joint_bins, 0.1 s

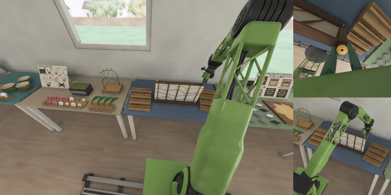R joints 18 40 94 0 46 122, 861 -264 1010, 0 0 -100, 64 -77 0, 29. Torso joints 663. Base. Camera 21 204 1588, 71 8 -70, 11 -99 0

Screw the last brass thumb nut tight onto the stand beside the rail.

128 128 128 128 128 128 49 128 128 128 128
